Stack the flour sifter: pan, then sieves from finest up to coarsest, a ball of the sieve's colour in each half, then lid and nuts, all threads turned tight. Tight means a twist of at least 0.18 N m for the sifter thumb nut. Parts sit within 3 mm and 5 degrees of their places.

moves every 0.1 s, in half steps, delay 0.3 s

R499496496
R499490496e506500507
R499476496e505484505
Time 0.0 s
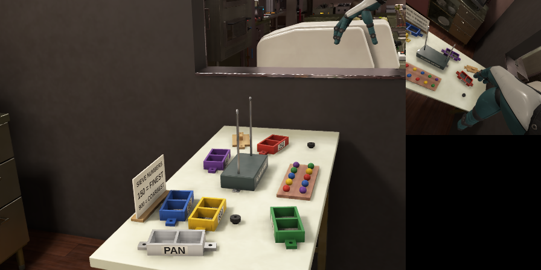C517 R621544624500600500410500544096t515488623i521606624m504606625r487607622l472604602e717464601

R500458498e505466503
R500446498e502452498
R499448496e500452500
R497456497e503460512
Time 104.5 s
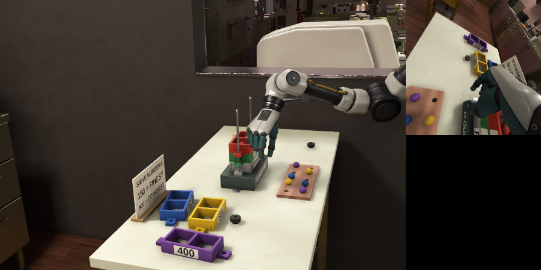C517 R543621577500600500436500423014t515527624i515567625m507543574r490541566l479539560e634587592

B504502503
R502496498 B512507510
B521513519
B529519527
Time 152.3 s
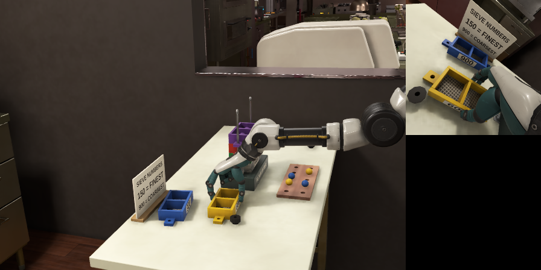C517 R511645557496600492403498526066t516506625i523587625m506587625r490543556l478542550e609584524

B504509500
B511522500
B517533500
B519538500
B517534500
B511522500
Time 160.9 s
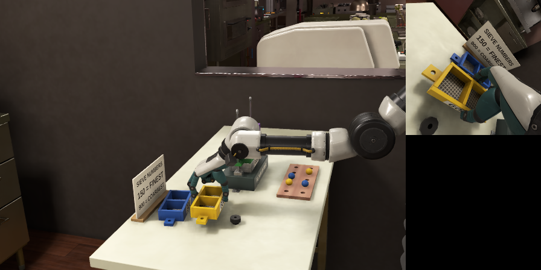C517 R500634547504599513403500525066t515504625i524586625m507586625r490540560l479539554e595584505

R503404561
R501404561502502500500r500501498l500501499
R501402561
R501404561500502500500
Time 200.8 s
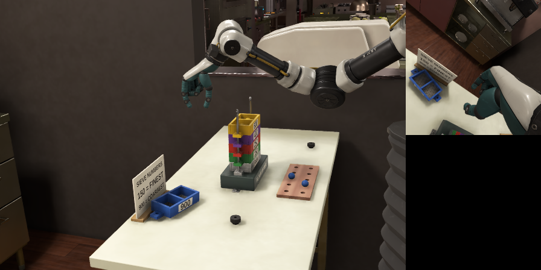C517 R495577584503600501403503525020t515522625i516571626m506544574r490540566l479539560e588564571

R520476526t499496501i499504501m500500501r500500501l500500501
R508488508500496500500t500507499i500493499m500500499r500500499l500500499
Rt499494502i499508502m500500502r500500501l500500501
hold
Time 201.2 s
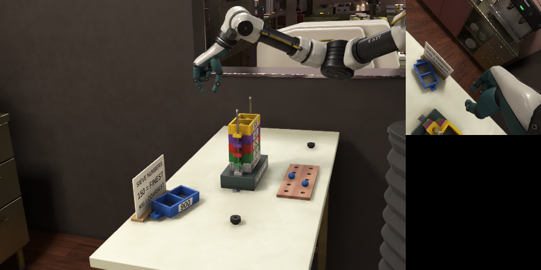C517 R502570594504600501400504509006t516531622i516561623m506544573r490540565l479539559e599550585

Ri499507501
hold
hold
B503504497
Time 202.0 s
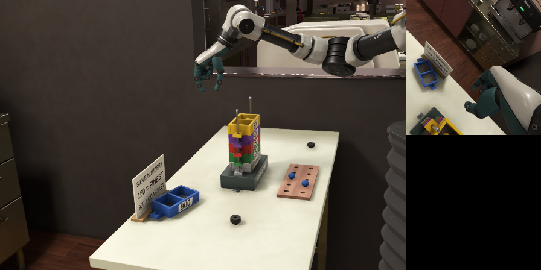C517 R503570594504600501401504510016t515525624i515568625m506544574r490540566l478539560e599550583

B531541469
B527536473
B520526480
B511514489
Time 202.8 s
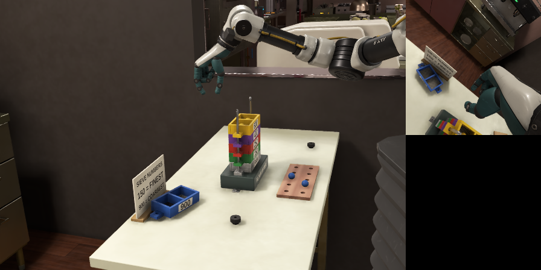C517 R503570583504600501403504522016t515525624i515568625m506544574r490540566l478539560e599549562

hold
hold
hold
hold
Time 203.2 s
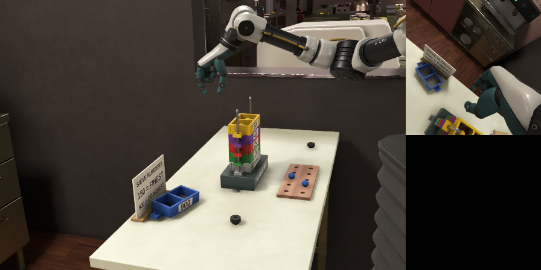C517 R503570584504600501403504522016t515525624i515568625m506544574r490540566l478539560e599549562

hold
hold
R504498499
R512504516500494500500
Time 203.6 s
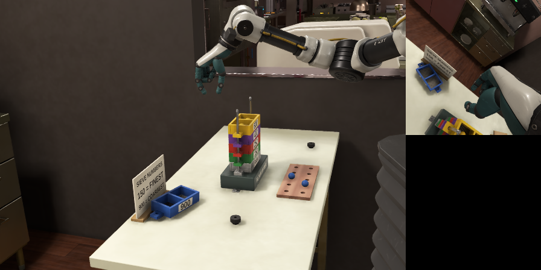C517 R503570584504600501403504522016t515525624i515568625m506544574r490540566l478539560e598549561

R525510538500486498500
R538518561500474498500
R547522574500466498500
R551526573500464498500
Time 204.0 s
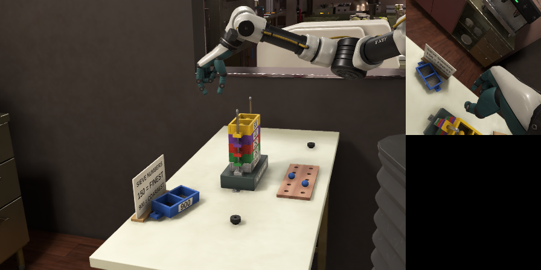C517 R505572587505600501402505518016t515525624i515568625m506544574r490540566l478539560e602546564

R555530564500462498500
R560536557500460498500
R565538551500460498500
R566544549500462498500
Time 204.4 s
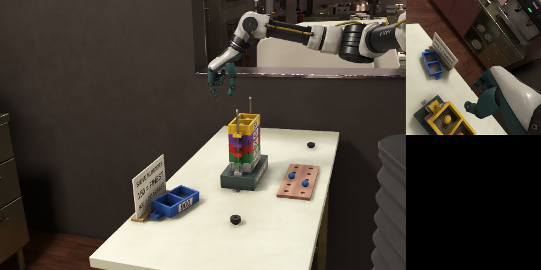C517 R515578602506600501400506494016t515525624i515568625m506544574r490540566l478539560e606538567

R567548545502466498500
R554544531500474498500
R536532517502484498500
R519518504
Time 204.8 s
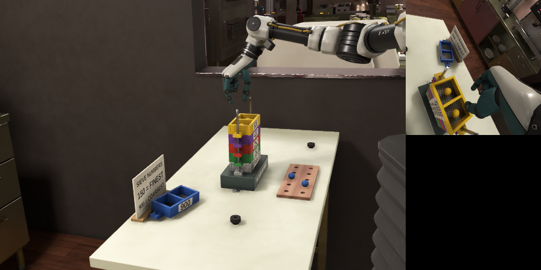C517 R528587613507600502405507468016t515525624i515568625m506544574r490540566l478539560e603539566

hold
R505496495500500500500
hold
hold
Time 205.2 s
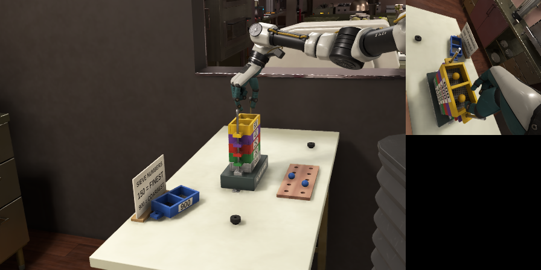C517 R532592617507600503408508461016t515525624i515568625m506544574r490540566l478539560e600541564

hold
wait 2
R504496489
hold
hold
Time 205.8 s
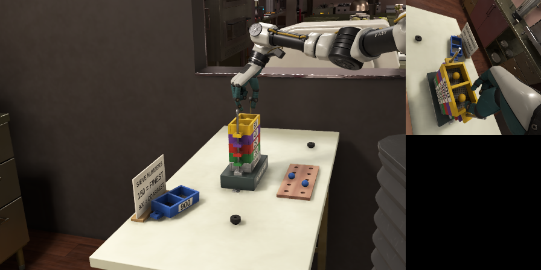C517 R532592617507600503408508461016t515525624i515568625m506544574r490540566l478539560e599541564

hold
R503510493
R505526493
R505536495
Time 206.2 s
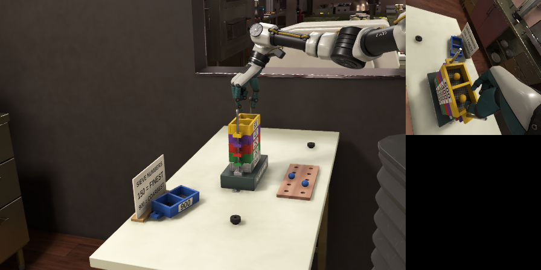C517 R532592616507600503408508461016t515525624i515568625m506544574r490540566l478539560e601541565

R505536495
R503534493
R503528495
R503516495
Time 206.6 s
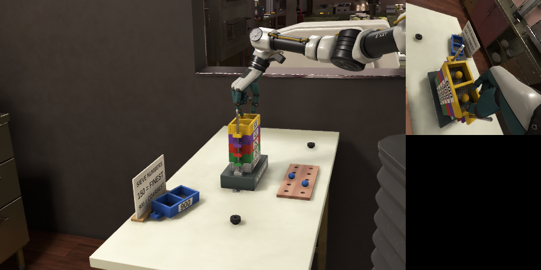C517 R532598616507600503408508461016t515525624i515568625m506544574r490540566l478539560e599544563

hold
R503496493502500500500
hold
hold
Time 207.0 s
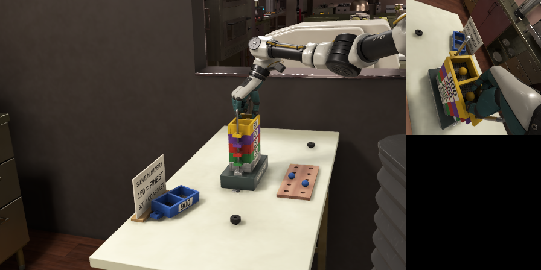C517 R532603616507600503408507461016t515525624i515568625m506544574r490540566l478539560e597546562

Rt501500500i500502501
hold
Rt501506500i500496500
Ri500494500
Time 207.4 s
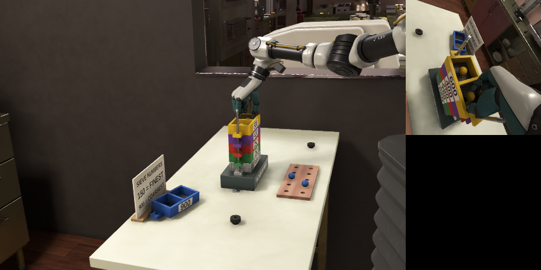C517 R532603616507600503408508461016t515525624i515568625m506544574r490540566l478539560e597546562

Rt500505500i500494500
Rt499504500i500494500
Rt500503499i500496499
R501496494t501507498i501492497m500500498r500500498l501500498
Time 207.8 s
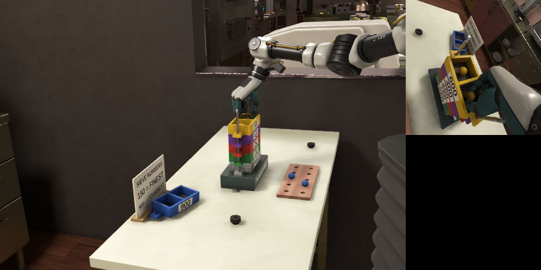C517 R532603616507600503408508461010t516529625i515565626m506544574r490540566l478539560e597546562

R500496492t502512496i502489496m500500497r500500497
Rl501500497
Rt501513497i502489497m500500497r500500497
Rm500500497r500500497l501500497
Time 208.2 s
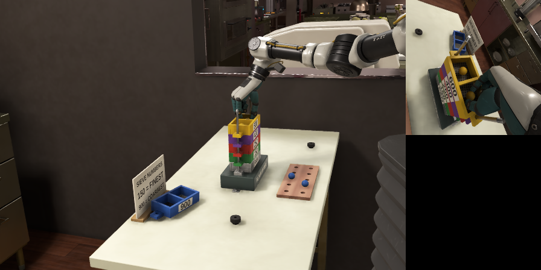C517 R532603616507600503408508461008t515530624i515563625m506544574r490540565l479539559e596546562

Rm500500497
Rt501509497i501491497r500500498l500500498
Rt500503499i500496499m500500501r500500501l500500501
Rt500499500i500501500
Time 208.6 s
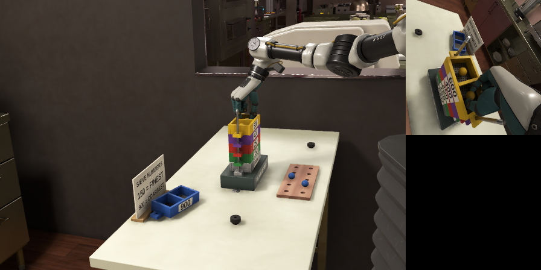C517 R532603616507600503408508461008t516531624i516563626m506544570r490540561l479539556e597546562

Rt500497500i500503500
Rt500497500i500504500
hold
hold
hold
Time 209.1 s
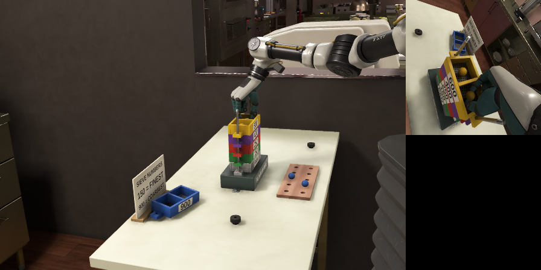C517 R532603616507600503408508461012t515528624i516565625m506544570r490540562l479539556e597546562

R503494493i500502500
R503478493
R503460493
R498448490500502500500t500499500m500500501r500500501l500500501
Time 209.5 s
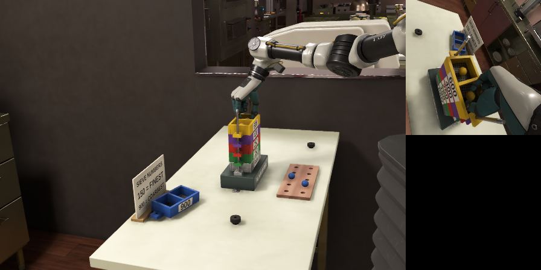C517 R532603616507600503408508461013t515527624i516567625m506544570r490540562l479539556e597546562

R491446486500506502500i499500500m500500502r500500502l500500502
R467450470500512502500i499499500m500500502
R441458454501520504500m500500502r500500502l500500502
R420476436499528504500m500500502r500500502l500500502
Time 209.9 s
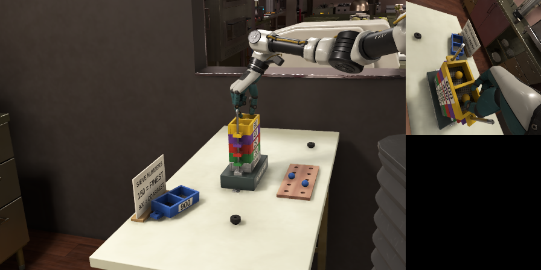C517 R530595615507600503407508463015t515526624i516568625m506544571r490540563l479539557e600543564

R416494426499532506500
R417516422499536506500
R423532421500538508500m500500501r500500501
R430544423500540508500
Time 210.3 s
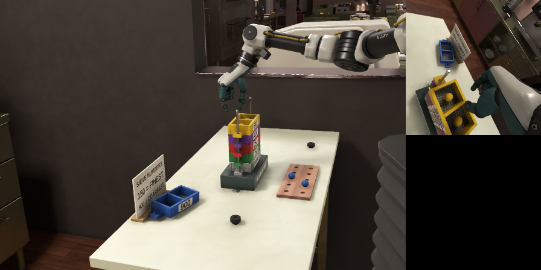C517 R516590604505600502402505479014t515526624i515568625m506544573r490540565l479539559e602545564

R436550424500540508500
R439556425500540508500
R443560429500540508500
R445564428499540506500
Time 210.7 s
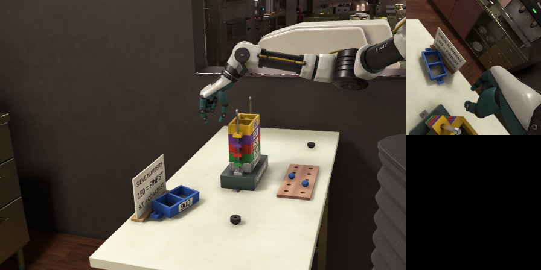C517 R501599589500600501400500506014t515526624i515567625m506543574r490540566l479539560e598560557

R445568428501538506500
R448570430501536506500
R450570429501536506500
R450572429501534506500
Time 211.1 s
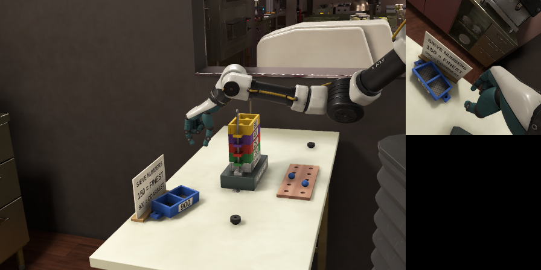C517 R489612575496600501406496533014t515526624i515567625m506543574r490540566l479539560e589577540

R452570431501528506500
R464558447503520503500
R476544464503512503500
R490522484502506502500
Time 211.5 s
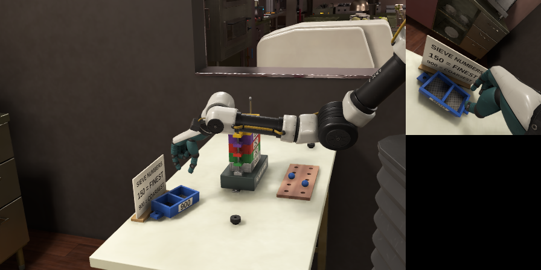C517 R478627561492600502416493554014t515526624i515567625m506543574r490540566l479539560e579585520

R499508494
hold
hold
hold
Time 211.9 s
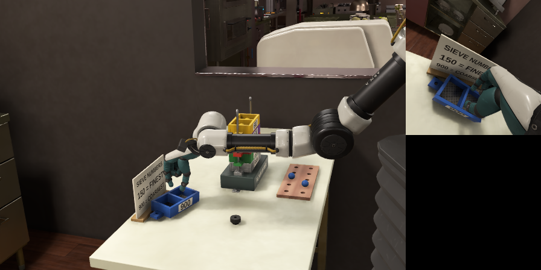C517 R475634556492600503419491558014t515526624i515567625m506543574r490540566l479539560e575585513

hold
hold
R502496502
R503496503
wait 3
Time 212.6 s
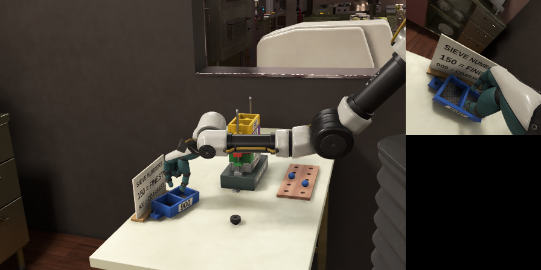C517 R475634557492600503419491558014t515526624i515567625m506543574r490540566l479539560e575585514

Ri500501500
Rt500495501i500507501m499500505
Rt500483502i500520502m499506525
Rt500471500i506530500m498531545
Rt500468498i506527498m501557543
Rt500477497i503516497m502555526
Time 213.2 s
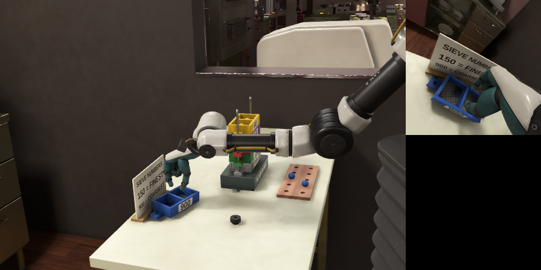C517 R475634557492600503419491558019t515524625i515572626m506543577r490540566l479539560e575585514

Ri504509498m500533506
Ri503505499m500514500
hold
R500498498t500506501i500493501m500495500
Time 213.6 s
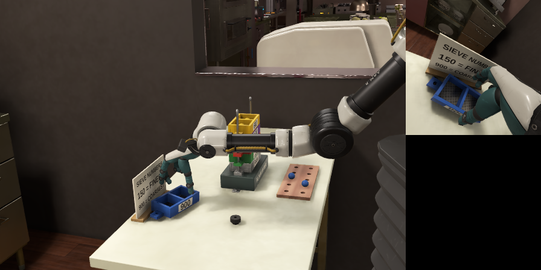C517 R475634557492600503419491558095t515490624i521602625m506598626r490540566l479539560e575585514

R498510498t500510501i500490501m500494499
R498522498500500502500t500504501i500497501m500497500
R498530500t500507501i500497500m500496500r500500498l500500499
R498532500t500502500i500498500m500498500r500501500l501500500
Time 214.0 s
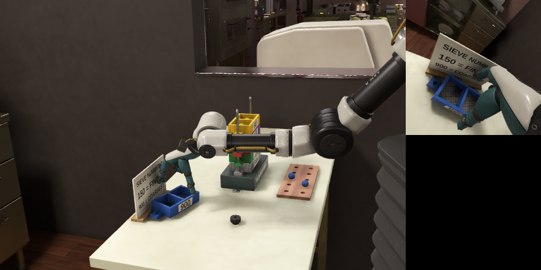C517 R475634557492600503419491558095t515491624i524601625m506602626r490540566l479539560e574585513

R500530500t500507501i500495500m500495500r500500499l500500499
R500524498t500509501i500495500m500495500r500500497l501500497
Rt500501500i500499500m500498500r500500501l500500501
R502500498t500496499i500501500m500501500l500500501
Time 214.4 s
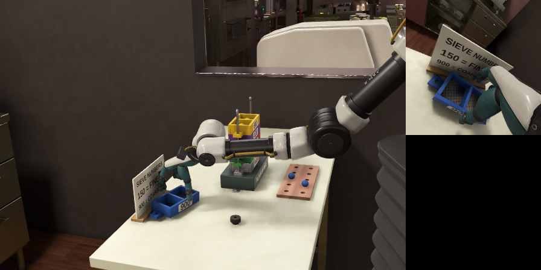C517 R474641557491600503419491558083t515499625i524596626m506597625r490540565l479539559e572584512

Rt500494499m500502500r500500502
hold
Rt500499500m500499500
Rt500504500i500497500m500495500
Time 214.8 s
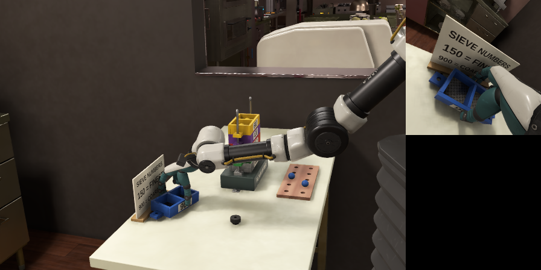C517 R474644557491600503419491558080t515500625i524595626m506595625r490540566l479539559e571583512

hold
Ri500497500m500495500
Rt500503500i500497500m500495500
Rt500504500i500497500m500495500
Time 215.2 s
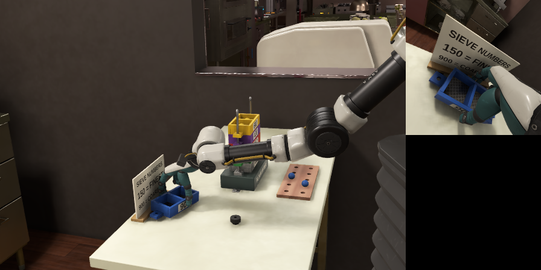C517 R474644557491600503419491558076t515501625i524593626m506592625r490540566l479539559e571583512

Ri500497500m501500500
Rt500499500i500497500m500501500
Ri500497500
Rt500501500i500501500m500499500
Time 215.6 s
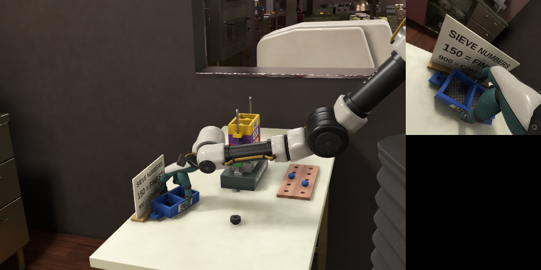C517 R474644557491600503419491558071t515504625i524590626m506589625r490540566l479539559e571583512

Rt501515500i499495500m500493499r500500499l500500499
Rt501529498i499488500m500486498r500500497l501500497
Rt502536495i499483499m500483497
Rm500483497r500500497
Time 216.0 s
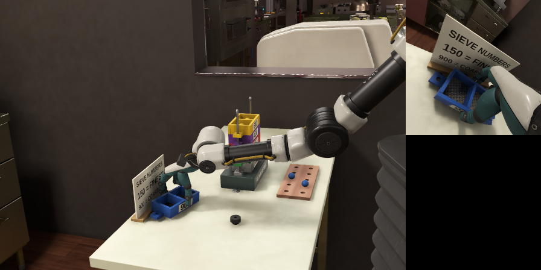C517 R474644557491600503419491558070t515504625i524589626m506589625r490540566l479539559e571583512

Rt502535494i499482499m499481497r500500497l500500498
R502484498m499481497l500500498
R502468498r500500497l500501498
R508444498500496500500r500500497l501501498
R515424495500490498500
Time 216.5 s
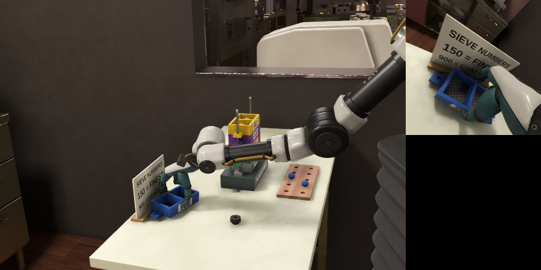C517 R474644557491600503419491558066t515507625i524588626m506588625r490540561l479539556e572584512

R519402492499484496500r500501498l500501498
R516386490499476494500
R509376494499472494500
R501372496498468492500r499501499l500501499
